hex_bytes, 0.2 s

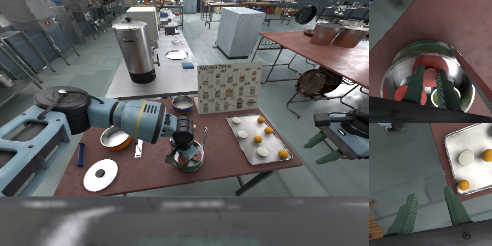R 400 342 180, 0 100 0, -4 0 100, 42. L -4 528 254, 0 100 1, -67 -1 74, 20. Base. Head 0 49. Camera 588, 0 75 66, 100 0 0

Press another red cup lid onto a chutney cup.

8008008008008008009F37FA80285D800800800FF0800800800800800
